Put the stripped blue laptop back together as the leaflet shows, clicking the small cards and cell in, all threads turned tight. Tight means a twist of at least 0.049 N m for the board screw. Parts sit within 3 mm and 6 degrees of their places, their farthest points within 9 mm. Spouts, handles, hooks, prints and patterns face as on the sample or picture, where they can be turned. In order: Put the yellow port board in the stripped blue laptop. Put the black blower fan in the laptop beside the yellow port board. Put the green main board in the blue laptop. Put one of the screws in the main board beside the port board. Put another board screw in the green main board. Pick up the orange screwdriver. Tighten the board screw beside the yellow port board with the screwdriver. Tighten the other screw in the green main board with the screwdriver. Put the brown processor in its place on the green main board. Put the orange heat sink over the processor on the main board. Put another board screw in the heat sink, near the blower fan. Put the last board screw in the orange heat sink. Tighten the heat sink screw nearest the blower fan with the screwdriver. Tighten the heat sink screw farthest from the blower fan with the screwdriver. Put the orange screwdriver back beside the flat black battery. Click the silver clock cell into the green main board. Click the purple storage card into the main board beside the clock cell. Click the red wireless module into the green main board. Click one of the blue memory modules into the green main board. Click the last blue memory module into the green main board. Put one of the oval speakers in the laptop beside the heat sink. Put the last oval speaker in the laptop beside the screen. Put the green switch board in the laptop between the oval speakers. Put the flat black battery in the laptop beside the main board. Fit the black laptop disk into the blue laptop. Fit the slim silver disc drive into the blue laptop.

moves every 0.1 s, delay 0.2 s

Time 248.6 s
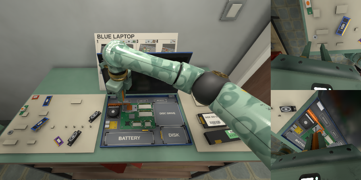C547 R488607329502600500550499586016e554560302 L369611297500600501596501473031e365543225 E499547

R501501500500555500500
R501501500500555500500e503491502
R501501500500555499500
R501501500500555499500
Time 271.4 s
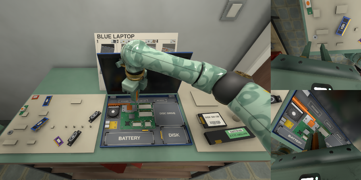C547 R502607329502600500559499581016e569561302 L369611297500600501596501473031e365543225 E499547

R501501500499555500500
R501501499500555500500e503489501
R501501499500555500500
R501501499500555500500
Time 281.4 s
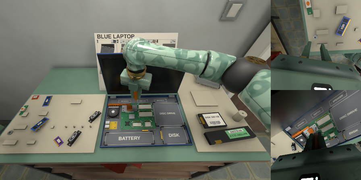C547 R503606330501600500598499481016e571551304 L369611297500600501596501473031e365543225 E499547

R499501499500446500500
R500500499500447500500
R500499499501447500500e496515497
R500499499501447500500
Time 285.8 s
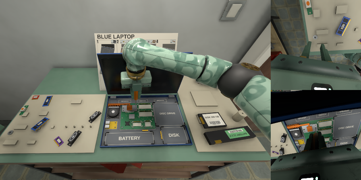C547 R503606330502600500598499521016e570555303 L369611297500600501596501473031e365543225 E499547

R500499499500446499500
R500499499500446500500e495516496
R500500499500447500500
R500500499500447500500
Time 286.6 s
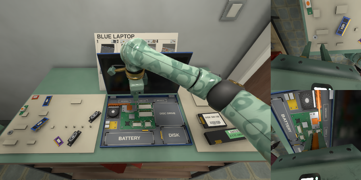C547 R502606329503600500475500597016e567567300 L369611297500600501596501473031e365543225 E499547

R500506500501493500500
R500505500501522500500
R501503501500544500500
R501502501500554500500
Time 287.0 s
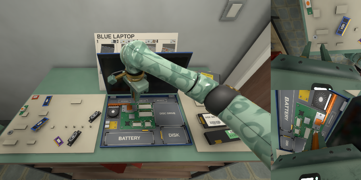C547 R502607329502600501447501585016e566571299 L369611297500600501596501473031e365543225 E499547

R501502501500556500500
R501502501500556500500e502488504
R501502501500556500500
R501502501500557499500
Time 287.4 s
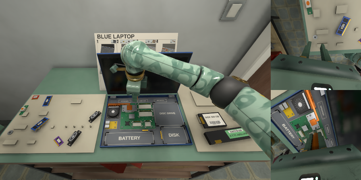C547 R502607329502600500522499597016e568564301 L369611297500600501596501473031e365543226 E499547

R501502501500557500500e503488503
R501502501500557500500
R501502500500556500500
R502502500500557500500e504489502
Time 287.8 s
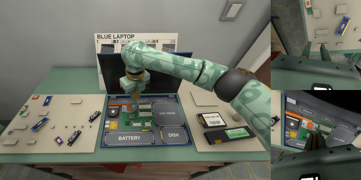C547 R502607330502600499587498549016e569559303 L369611297500600501596501473031e365543226 E499547

R502502500500557500500
R501502500500557500500
R501502500500557500500
R501502499500554500500
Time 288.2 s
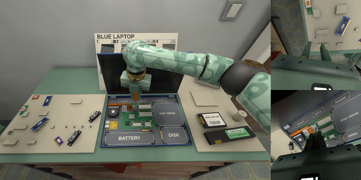C547 R503607330501600499595499468016e571553304 L369611297500600501596501473031e365543226 E499547

R501502499500548500500e502491501
R501502500500530500500
R501502500500512500500
hold
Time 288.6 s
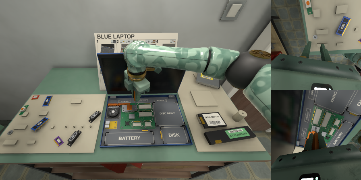C547 R503607330500600500550500413016e572547304 L369611297500600501596501473031e365543225 E499547

hold
R500501500500497499507
R500500500500494499500
R500497500500494500500
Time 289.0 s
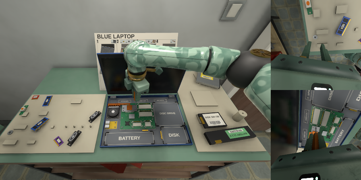C547 R503607330500600500546500411016e572547304 L369611297500600501596501473031e365543225 E499547

R501494500500493500500
R501495500500476500500
R500498500500457500500
R499500500500448500500
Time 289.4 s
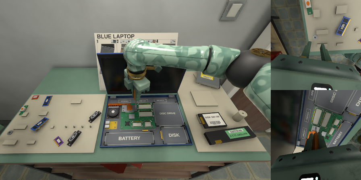C547 R503606330501600500558499418016e572546304 L369611297500600501596501473031e365543225 E499547

R499499500500447500500e497516498
R499500500500447500500
R499500500500447500500
R500500499500447500500
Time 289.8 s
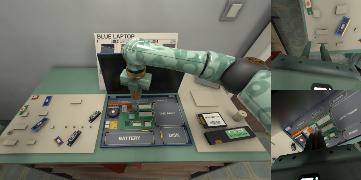C547 R503606330502600499598498482016e571552304 L369611297500600501596501473031e365543225 E499547

R500499499500447500500
R499500499500447500500e496516497
R499500499500446500500
R500500499501447500500
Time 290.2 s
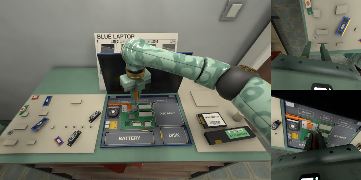C547 R503606330502600499587498549016e570557303 L369611297500600501596501473031e365543225 E499547

R500499499501447500500e496514496
R500500498500446500500
R500500499500447499500
R500500499500447500500e494515495
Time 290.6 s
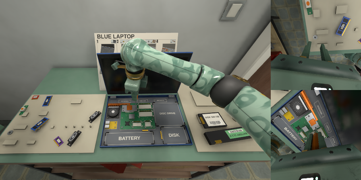C547 R502606329502600500515499599016e568564301 L369611297500600501596501473031e365543225 E499547

R500501499500450500500
R501504499500469500500
R501506499500492500500
R500504500501515500500
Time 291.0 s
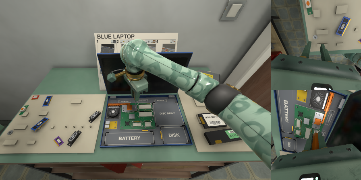C547 R502606329502600501444501583016e566570299 L369611297500600501596501473031e365543225 E499547

R500502500501530500500
R500502501500537500500e502494503
R501502501500538500500
R501502501500537500500
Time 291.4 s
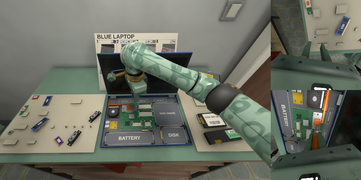C547 R502607329502600501467500594016e566570299 L369611297500600501596501473031e365543226 E499547

R501502501500537500500
R501502501500537500500e502493502
R501502501500537499500
R501502501500537499500
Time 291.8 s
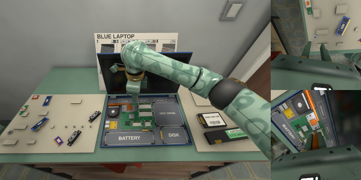C547 R502607329502600500520499598016e568566301 L369611297500600501596501473031e365543225 E499547

R501502501500537500500
R501502500500538500500e503494501
R501502500500538500500
R501502500500537500500
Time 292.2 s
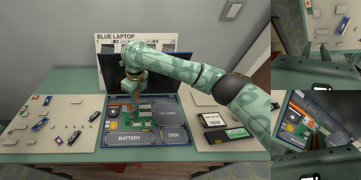C547 R502607330502600499562499579016e569562302 L369611297500600501596501473031e365543226 E499547

R501502500500537500500
R501502500500537499500
R501502500500537500500e502494502
R502501500500537500500
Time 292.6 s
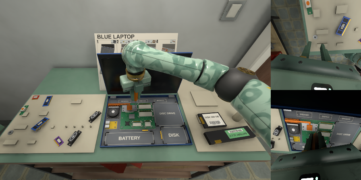C547 R503608330502600500596498529016e570558303 L369611297500600501596501473031e365543226 E499547

R501501500500538500500
R501501500500538500500
R501501499500537500500
R501501499500536500500e502495500
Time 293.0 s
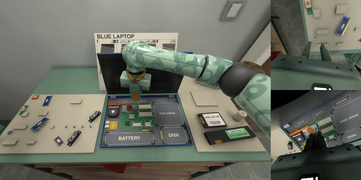C547 R503607330501600500597499475016e571554303 L369611297500600501596501473031e365543225 E499547

R501501500500537500500
R501501500500537500500
R501501500500535500500
R501501500500522500500
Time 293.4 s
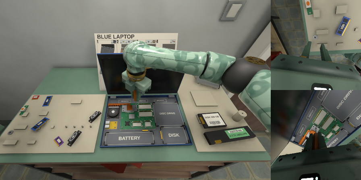C547 R503608330501600500571499429016e571551304 L369611297500600501596501473031e365543226 E499547

hold
R500501500500502500507
hold
hold
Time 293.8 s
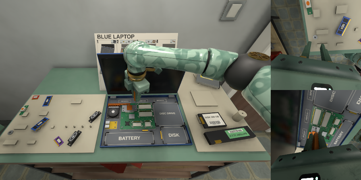C547 R504608330501600500551500414017e572548304 L369611297500600501596501473031e365543226 E499547

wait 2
R500501499500492501500
R500501499500484501500
R500501500500480500500
R500501500500481500500
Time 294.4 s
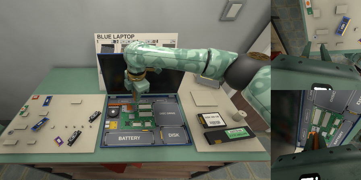C547 R503608330501600500551499414017e572549304 L369611297500600501596501473031e365543226 E499547

R500499499500488500500
R501495499
R501489499500499500507
R502483499500499500507
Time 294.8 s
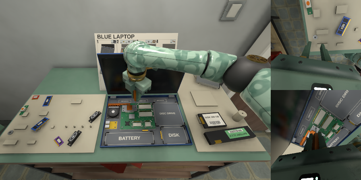C547 R503608330501600500572499430017e572550304 L369611297500600501596501473031e365543225 E499547

R508477499500497500500
R516471498500495500500e516486499
R528468497500492500500
R539468496500487500500
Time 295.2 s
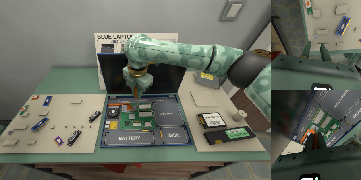C547 R505601330501600500574500433016e574546304 L369611297500600501596501473031e365543225 E499547

R548477494500481499500
R555488493499476499500
R558496494499474499500e547510480
R559499494499473499500e546514476
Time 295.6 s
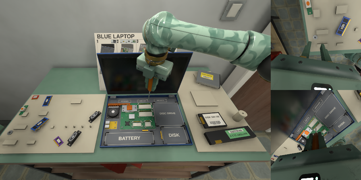C547 R518589329500600501583500445016e589540301 L369611297500600501596500473031e365543225 E499547

R560500493500472499500
R560500493500471499500
R561500493499471499500
R561500494499471499500
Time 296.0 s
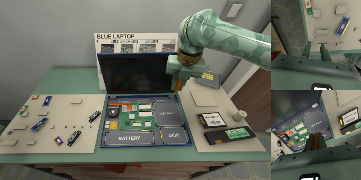C547 R545587326500600500599500486016e609544290 L369611297500600501596500473031e365543225 E499547

R561500494500471499500e532510464
R561500493500472499500e528509464
R561501493500472499500e525507463
R560501493500472499500
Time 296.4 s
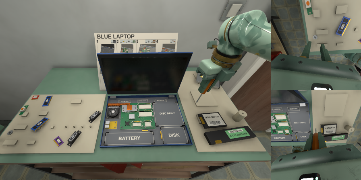C547 R568587324500600499597500523016e624548276 L369611297500600501596500473031e365543225 E499547

R560501493500472499500
R560501494499473499500
R556503494499477499500
R550507494500482499500
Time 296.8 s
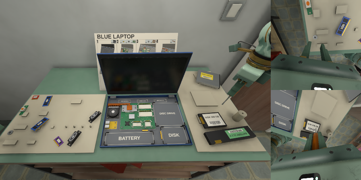C547 R597588321500600499576500565016e634550260 L369611297500600501596501473031e365543225 E499547

R535509496501488499500
R521508498500494499500
R509506499500498499500
R502504500
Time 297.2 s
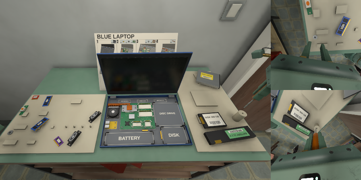C547 R618591319500600499555501583016e638549250 L369611297500600501596501473031e365543225 E499547

hold
hold
hold
hold
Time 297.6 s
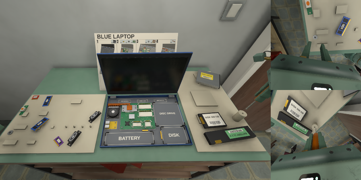C547 R620593319501600499554500584016e638549249 L369611297500600501596501473031e365543225 E499547

R500501499
R500502498500499500500
R500503498
R500504497
R499506497500500501500
R499506497
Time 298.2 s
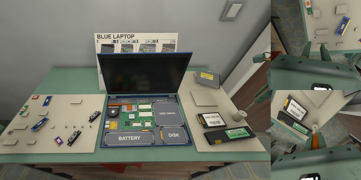C547 R620594318501600499553500585016e638549249 L369611297500600501596501473031e365543225 E499547

R500506497
R500506498
R500507499
R500507500
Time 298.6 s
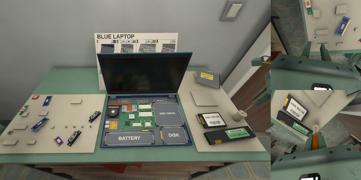C547 R620597317500600499553501585016e639549247 L369611297500600501596501473031e365543225 E499547

R500505500
R500503499
R500501499
hold
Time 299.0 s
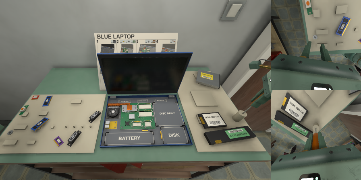C547 R620600317500600499553501585016e639550247 L369611297500600501596501473031e365543225 E499547

hold
R500503500
R500508500
R500515499
R500519499
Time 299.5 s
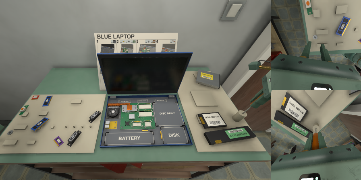C547 R620601317500600499553501585016e639550247 L369611297500600501596501473031e365543225 E499547

R500519499
R500515499
R500509500
R500504500500500500518
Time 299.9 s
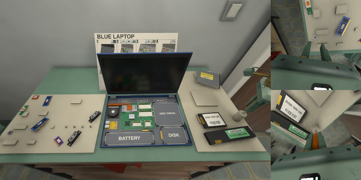C547 R620608317500600498553501585016e639552247 L369611297500600501596501473031e365543225 E499547

hold
R500500499
hold
hold
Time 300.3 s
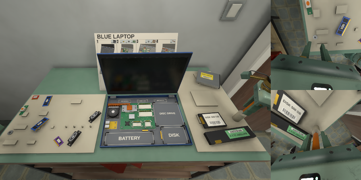C547 R620611317500600499553501585034e639553247 L369611297500600501596501473031e365543225 E499547

hold
R500493500
R500486500
R500475499
